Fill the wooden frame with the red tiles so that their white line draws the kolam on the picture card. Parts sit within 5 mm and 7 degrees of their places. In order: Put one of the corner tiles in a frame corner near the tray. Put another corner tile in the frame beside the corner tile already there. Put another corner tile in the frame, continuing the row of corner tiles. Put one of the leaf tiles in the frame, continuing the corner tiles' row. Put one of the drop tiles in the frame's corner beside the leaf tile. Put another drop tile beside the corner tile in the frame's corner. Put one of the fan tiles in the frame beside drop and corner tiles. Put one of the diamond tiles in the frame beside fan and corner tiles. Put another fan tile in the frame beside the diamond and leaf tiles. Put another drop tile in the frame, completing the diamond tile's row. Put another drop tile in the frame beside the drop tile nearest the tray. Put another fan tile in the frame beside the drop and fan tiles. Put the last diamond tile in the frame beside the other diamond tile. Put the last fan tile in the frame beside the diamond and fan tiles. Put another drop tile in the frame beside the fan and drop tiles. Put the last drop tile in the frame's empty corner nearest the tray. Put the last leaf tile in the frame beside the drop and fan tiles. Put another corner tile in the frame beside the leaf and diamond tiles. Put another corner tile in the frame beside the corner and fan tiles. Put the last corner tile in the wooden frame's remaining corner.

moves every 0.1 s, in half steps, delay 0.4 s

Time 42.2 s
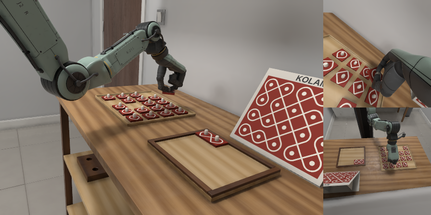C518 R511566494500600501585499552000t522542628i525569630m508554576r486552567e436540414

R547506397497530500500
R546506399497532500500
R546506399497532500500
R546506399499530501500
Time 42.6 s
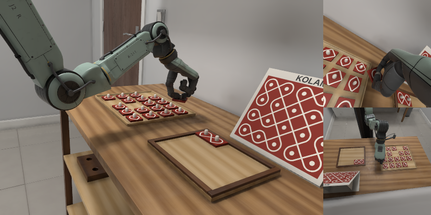C518 R521566472500600501595500532000t522542628i525569630m508554576r486552567e436544405

R546506399500530500500
R546506399499532499500
R546508399497532500500
R546510399497532500500
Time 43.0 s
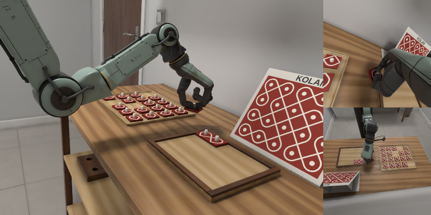C518 R531567449500600501600500508000t522542628i525569630m508554576r486552567e437545398

R543512401499532499500
R535516417499528499500
R528520433499522499500
R519522458499516499500
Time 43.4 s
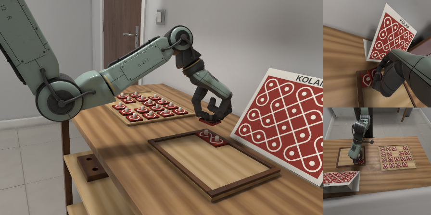C518 R541569427499600501599501484000t522542628i525569630m508554576r486552567e440546393

R508520479
R503514492497502500500
R500508497
Rt502505498
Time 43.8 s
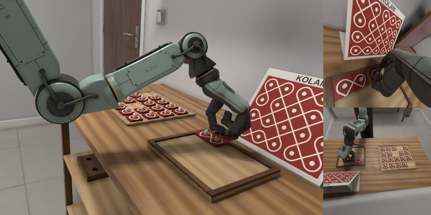C518 R549573410500600501594501466000t522542628i525569630m508554576r486552567e443545389

hold
hold
hold
hold
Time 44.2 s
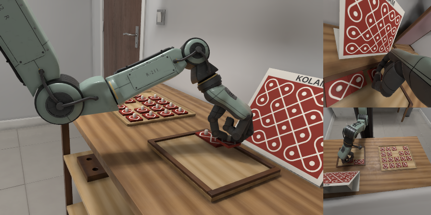C518 R549576408500600500593500464000t522542628i525569630m508554576r486552567e443545388

R505510506496500496500
R508520509493500493500
R505524506495498494500
R501522501
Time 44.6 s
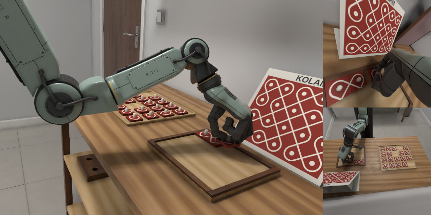C518 R549576408500600500593500464000t523542628i525569630m508554576r486552567e442545388

R500516500
R501510501
R503506506
R502502509
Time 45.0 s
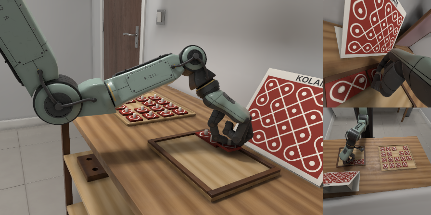C518 R551580409503600496593496465000t523542628i525569630m508554576r486552567e441546388

R503500506
hold
hold
hold
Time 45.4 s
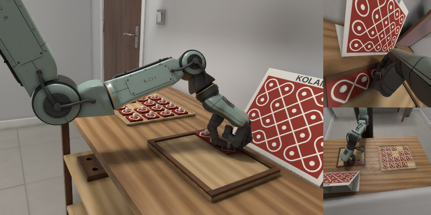C518 R551582410504600496593495465000t523542628i525569630m508554576r486552567e441546388

Rt500502499i500498499
Rt501500500i500499500
Rt500499500i500501500
hold
Rt500499500i500501500
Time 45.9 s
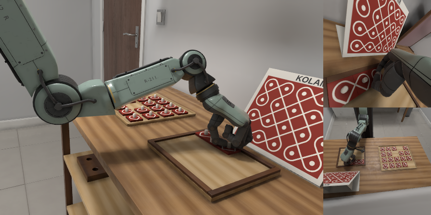C518 R551582410504600496593495465000t523542628i525569630m508554576r486552567e441546389

Rt500499500i500501500
Rt500497500i500503500
Ri500503499
Rt500499500m500499503r500499503
Ri500501500m500499508r500497507
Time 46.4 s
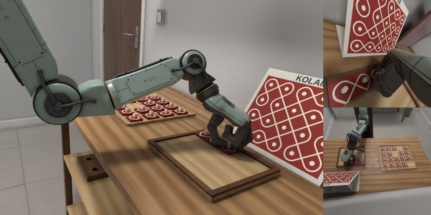C518 R551582410504600496593495465003t523540628i524571631m508554576r486552567e441546389

R500496500i499501501m500498509r500497508
R500490500t499500501m500499508r500498507
R500480503m500500505r500500506
R495470507501496501500
R491466517501488504500m499501502
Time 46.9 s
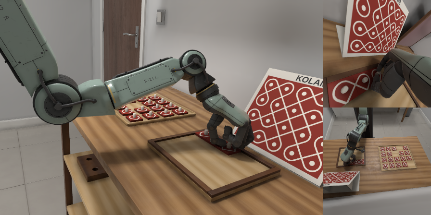C518 R551582410504600496593495465005t523539628i524574630m508553582r487549572e441546389

R483470526501478504500r500500501
R477476537501472501500m500500501
R473484544501468501500
R472486550503464503500
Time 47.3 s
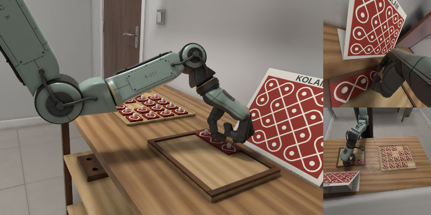C518 R550577411503600497594496467006t522539629i524574631m508552588r487549579e442546389

R471486551503464503500
R468486554503464503500
R466486555503464503500
R468484557503466503500
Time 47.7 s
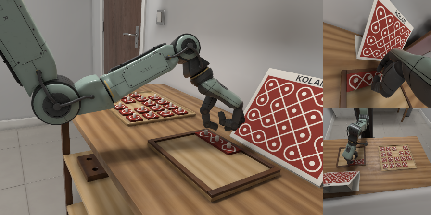C518 R545572420502600498599498489006t522538629i524574631m508552589r487548580e440546389

R466482558501466501500
R465486559501464501500
R465494559501464501500
R463500561501464501500
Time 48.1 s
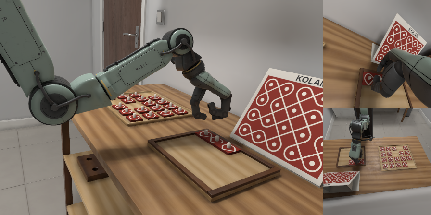C518 R538569432501600500599500516006t522539629i524574631m508552589r487548580e438547390

R463504561501464501500
R463508561501464501500
R465510559501466501500
R466510558501466501500
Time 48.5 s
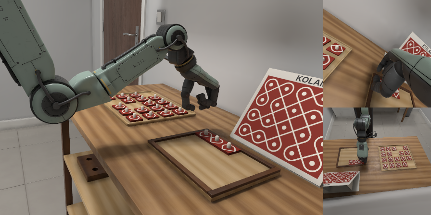C518 R530567445500600500591500542006t522539629i524574631m508552589r487548580e437547392

R466512558503464500500
R468512557501464499500
R468514554500466500500
R468516554501464501500
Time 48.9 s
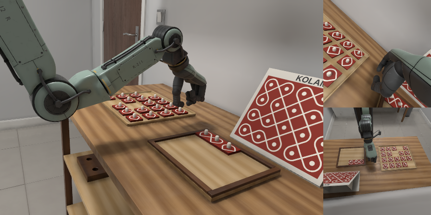C518 R522568459500600500576501565006t522539629i524574631m508552589r487548580e436547394

R471520551501464501500
R473520544501468501500
R477518537501474501500
R485516528503480500500
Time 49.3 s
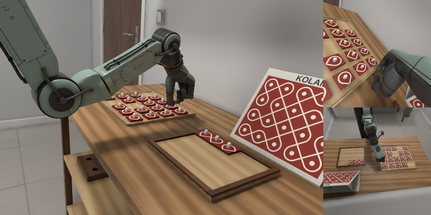C518 R515571471500600499555500583006t522539629i524574631m508552589r487548580e437546397

R489516518501486499500
R494514508500492500500
R497510503
hold
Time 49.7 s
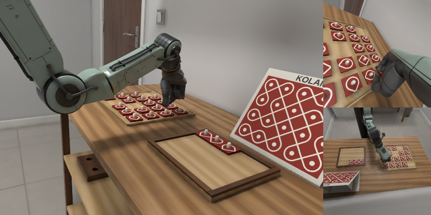C518 R509575481500600500535500594006t522539629i524574631m508552589r487548580e439544401

R500502500
hold
hold
hold
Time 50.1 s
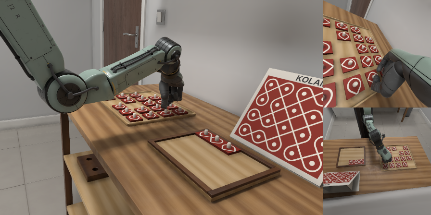C518 R508578482500600500530500595006t522539629i524574631m508552589r487548580e439544401

hold
R501508499
R501516499
R500522497
R500522497
R500516500
R500508500
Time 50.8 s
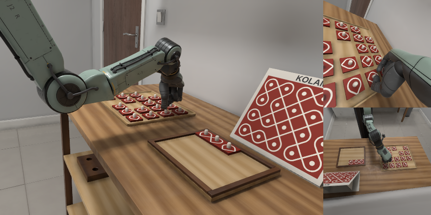C518 R508579482500600500530500595006t522539629i524574631m508552589r487548580e439544401

hold
R500502500
Rt500502500i500498500
Rt500505499i501495500
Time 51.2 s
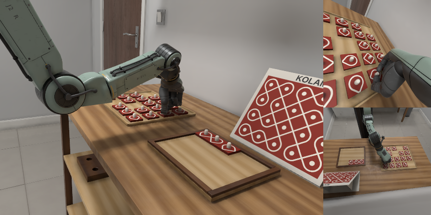C518 R508583482500600500530500595006t522539629i524574631m508552589r487548580e438545400

hold
Rt500499500i500495500
Rt500498500i499500500
R500500500t500501499i500499499r500500499
Rt501505498i501497498m500500497r500500497
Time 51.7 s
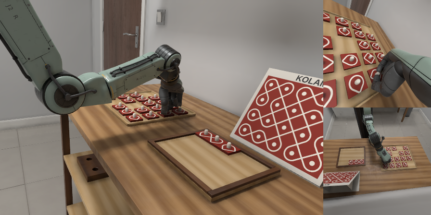C518 R508584482500600500530500595002t522541629i524571631m508552589r487548580e438545400

Rt501506497i501495497m500500496r500500496
hold
Ri501495498m500500496r500500497
Rm500500496r500500497
Rm500500496r500500497
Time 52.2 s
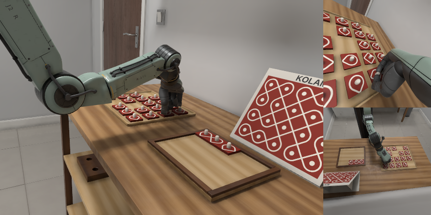C518 R508584482500600500530500595001t522541628i524569630m508552589r487548578e438545400

Rm500500496r500501497
R500498500
R500492500t500505499m500500496r500501497
R501484499
